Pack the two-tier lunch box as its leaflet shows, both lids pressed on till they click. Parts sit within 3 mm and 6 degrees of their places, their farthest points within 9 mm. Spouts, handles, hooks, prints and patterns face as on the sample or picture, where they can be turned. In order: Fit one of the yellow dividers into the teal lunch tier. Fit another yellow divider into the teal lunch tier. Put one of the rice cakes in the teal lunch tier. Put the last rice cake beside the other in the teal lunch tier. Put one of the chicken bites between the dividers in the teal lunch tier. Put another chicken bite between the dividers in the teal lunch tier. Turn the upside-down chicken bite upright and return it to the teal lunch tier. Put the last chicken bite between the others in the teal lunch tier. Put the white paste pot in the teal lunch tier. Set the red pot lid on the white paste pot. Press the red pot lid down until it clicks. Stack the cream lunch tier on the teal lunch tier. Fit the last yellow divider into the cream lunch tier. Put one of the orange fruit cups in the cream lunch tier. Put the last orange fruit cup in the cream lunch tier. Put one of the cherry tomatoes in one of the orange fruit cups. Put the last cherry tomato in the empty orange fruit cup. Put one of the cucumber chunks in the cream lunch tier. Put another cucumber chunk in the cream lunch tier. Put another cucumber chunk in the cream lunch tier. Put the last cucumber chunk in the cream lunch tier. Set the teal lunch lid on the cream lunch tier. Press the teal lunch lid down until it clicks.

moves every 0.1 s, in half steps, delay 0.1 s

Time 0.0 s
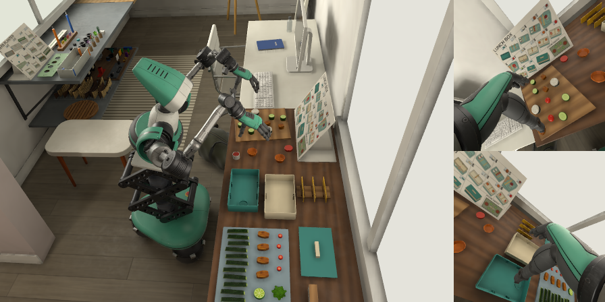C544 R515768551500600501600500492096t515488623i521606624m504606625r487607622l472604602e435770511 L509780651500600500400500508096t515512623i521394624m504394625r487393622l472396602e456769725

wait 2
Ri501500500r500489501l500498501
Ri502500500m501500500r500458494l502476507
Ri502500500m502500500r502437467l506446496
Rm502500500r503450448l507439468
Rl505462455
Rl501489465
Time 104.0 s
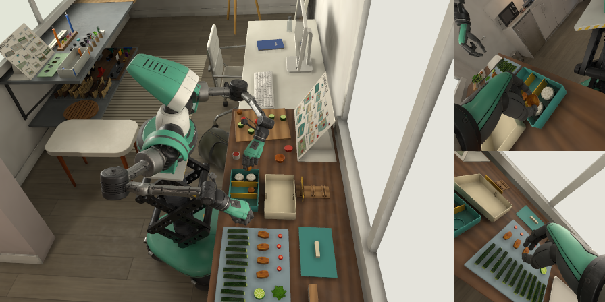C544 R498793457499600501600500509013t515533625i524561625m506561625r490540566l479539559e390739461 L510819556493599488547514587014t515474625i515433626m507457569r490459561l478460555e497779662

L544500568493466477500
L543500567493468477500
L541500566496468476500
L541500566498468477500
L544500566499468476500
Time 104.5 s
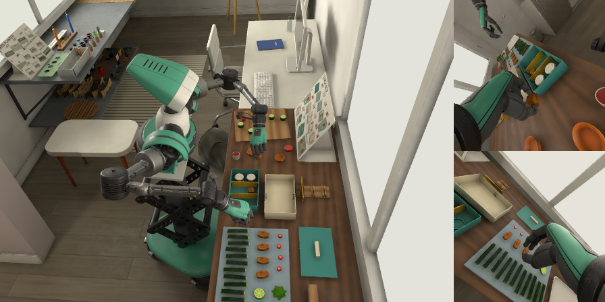C544 R498793457499600501600500509013t515533625i524561625m506561625r490540566l479539559e390739461 L522819573518597484522512597014t515474625i515433626m507457569r490459561l478460555e484777681

L544502566499466476500
L542502564499466476500
L542500564502468475500e457482539
L540500563503468476500e461484532
L538500564505466477500e461494528
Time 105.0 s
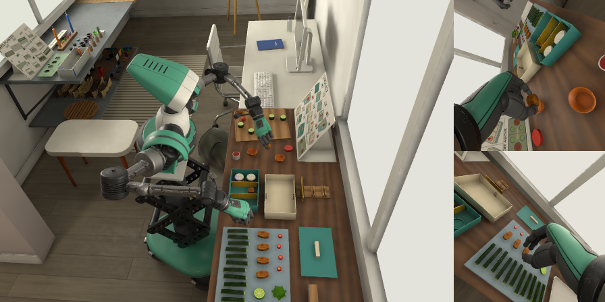C544 R498793457499600501600500509013t515533625i524561625m506561625r490540566l479539559e390739461 L533819589540591491498511599014t515474625i515433626m507457569r490459561l478460555e474774691

L533502564506466475500
L529502563508468477500
L522502563509468478500
L517502563512466477500
L514502563512466477500
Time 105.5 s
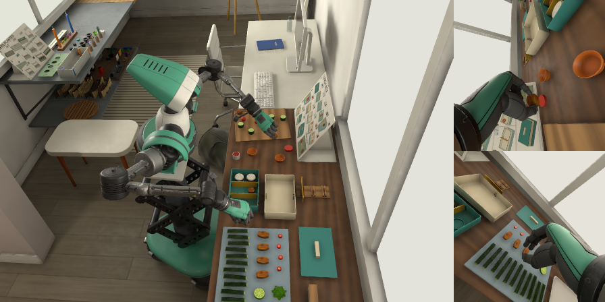C544 R498793457499600501600500509013t515533625i524561625m506561625r490540566l479539559e390739461 L542819606558581510471509595014t515474625i515433626m507457569r490459561l478460555e464774697

L512502564512466477500
L508502562514466478500
L506504561515466481500t501494499
L506516561516468482500
L506532558517470485500
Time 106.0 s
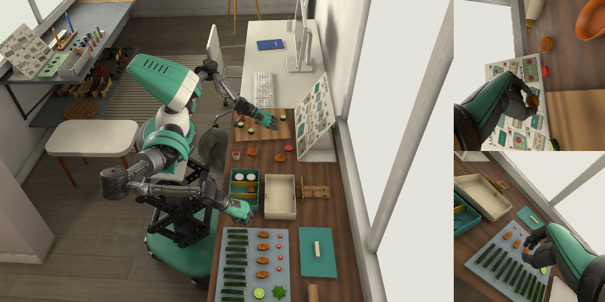C544 R498793457499600501600500509013t515533625i524561625m506561625r490540566l479539559e390739461 L545819624565566538445507583014t515474625i515433626m507457569r490459561l478460555e459775699

L505546541512478489500
L503552521507488493500
L500536507
hold
hold
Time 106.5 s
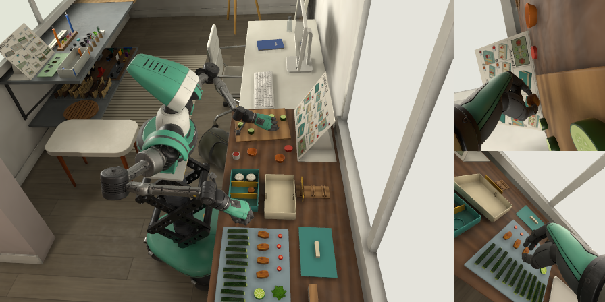C544 R498793457499600501600500509013t515533625i524561625m506561625r490540566l479539559e390739461 L546829633563556553433506574014t515474625i515433626m507457569r490459561l478460555e460780698

hold
L500504500
L500510500
L500516500
L500516500
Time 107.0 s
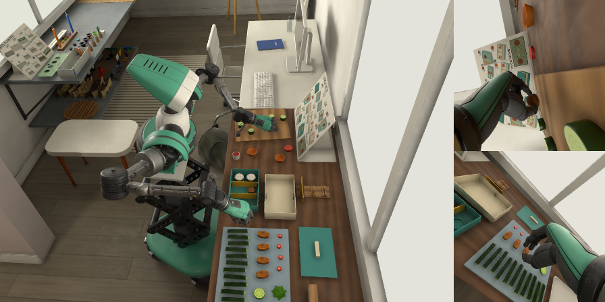C544 R498793457499600501600500509013t515533625i524561625m506561625r490540566l479539559e390739461 L546831633563556553433506574014t515474625i515433626m507457569r490459561l478460555e460780698

L500512500
L500510500
L500506500
L500504500t500496499i500504499
Lt500499500i500501500
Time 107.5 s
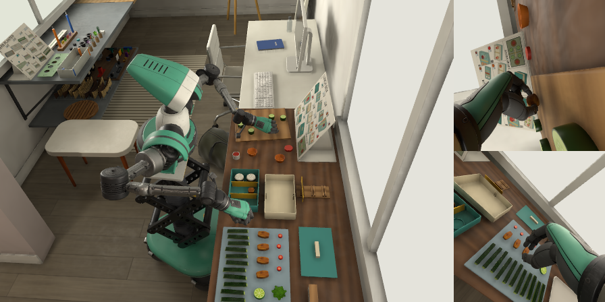C544 R498793457499600501600500509013t515533625i524561625m506561625r490540566l479539559e390739461 L546834633563556553433506574014t515474625i515433626m507457569r490459561l478460555e460781698

Lt500501500i500499500
Lt500501500i500499500
Lt500502500i500498500
Lt500502500i500498500
Lt500505500i500495500m500500501r500500501l500500501
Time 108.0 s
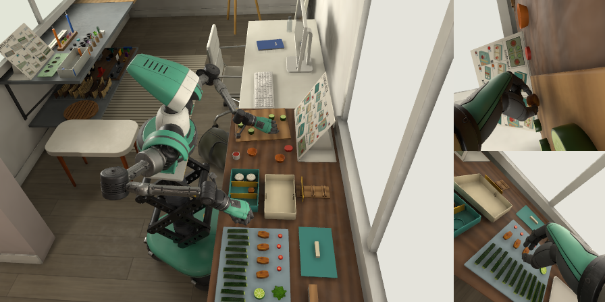C544 R498793457499600501600500509013t515533625i524561625m506561625r490540566l479539559e390739461 L546834633563556553433506574018t515476625i515431626m507457569r490459561l478460555e460781698

Lt500506500i500494500m500500502r500500502l500500502
Lm500500504l501501503
Lm499500504r500500502l501501503
Lr500500502
Lm500500502r500500502
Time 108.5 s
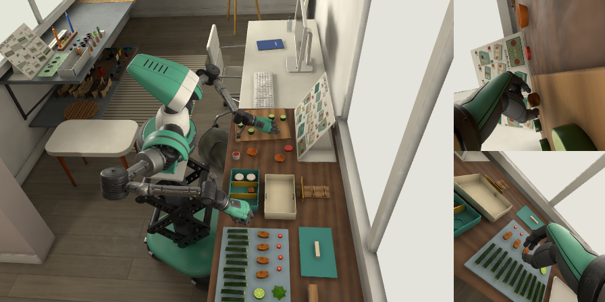C544 R498793457499600501600500509013t515533625i524561625m506561625r490540566l479539559e390739461 L546834633563556553433506574027t515482625i515425626m506457573r490459564l479461559e460781698

Li500500499r500500502
hold
L500498500499500502500r500501501
L500498500493498507500
L502494501485498512500
L503494502478498519500
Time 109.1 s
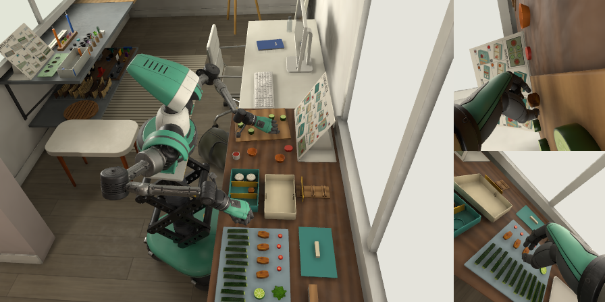C544 R498793457499600501600500509013t515533625i524561625m506561625r490540566l479539559e390739461 L546833633560562551432506573027t515482625i515425625m507457574r490460566l479461559e460780698

L502494504475498524500
L502494504472498525500
L502494504472500525500
L504494505471500527500
L504494505471498527500
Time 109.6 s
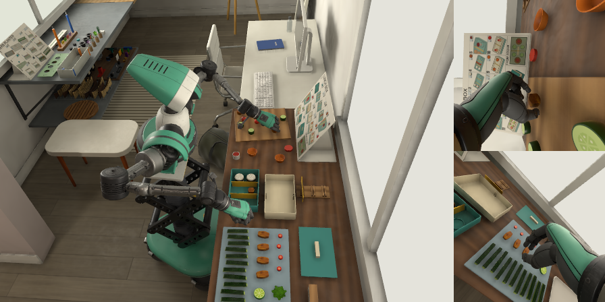C544 R498793457499600501600500509013t515533625i524561625m506561625r490540566l479539559e390739461 L546833634545582536430508571027t515482625i515425625m507457574r490460566l479461559e457776700

L505494503471498527500
L504496505471498527500
L504496505471498527500
L504498505472498525500
L502498504472498525500
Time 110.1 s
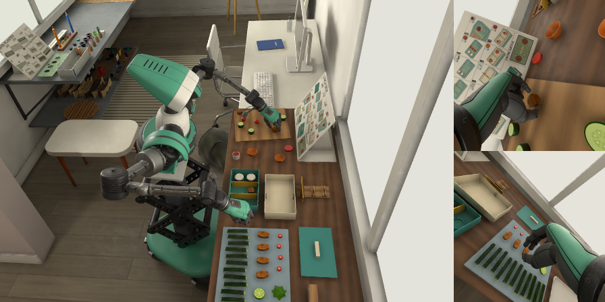C544 R498793457499600501600500509013t515533625i524561625m506561625r490540566l479539559e390739461 L546833634523596514426508567027t515482625i515425625m507457574r490460566l479461559e456774701

L503498502471498527500e509494496
L505498503471498527500
L506500506471498527500
L503502507471498527500
L504502505471498527500
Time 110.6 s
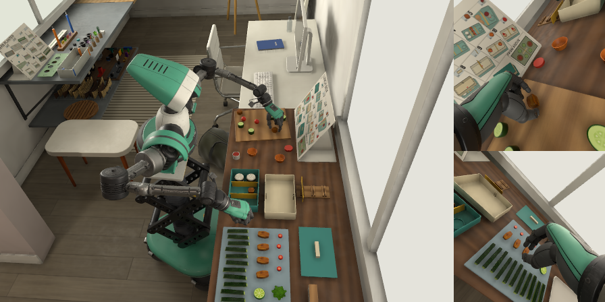C544 R498793457499600501600500509013t515533625i524561625m506561625r490540566l479539559e390739461 L547833635498599487423507564027t515482625i515425625m507457574r490460566l479461559e458773700

L503502502471498527500
L504502505472498525500
L504504505472498525500
L504506505473498528500
L504504505471498527500
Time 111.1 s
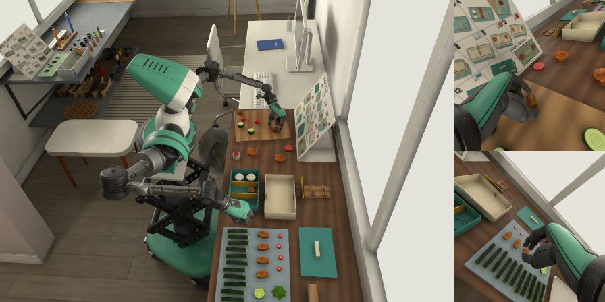C544 R498793457499600501600500509013t515533625i524561625m506561625r490540566l479539559e390739461 L547833635478591465421504561027t515482625i515425625m507457574r490460566l479461559e462776698

L504504505472498525500
L502504504477500521500
L503504502482500517500
hold
hold
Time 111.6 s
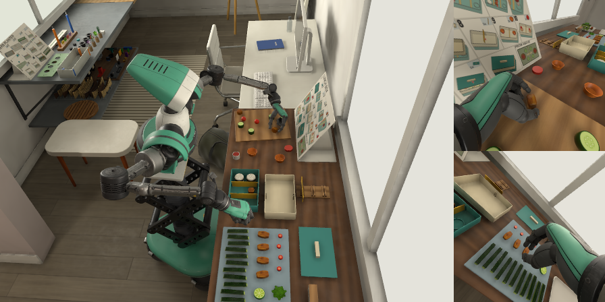C544 R498793457499600501600500509013t515533625i524561625m506561625r490540566l479539559e390739461 L547834635462576447420501560027t515482625i515425625m507457574r490460566l479461559e467781694

L500498500500500500500
hold
Lt500497499i500502500
L499502502500504500500t500496499
L501502503500508500500t500495499i500503500m500500497r500499498l500500498
L503502502500512500500t500501500i500499500m499500500r500499500l500500501
L505502503502510501500t500497500i500503500m500500499r500500499l501500500e519498488
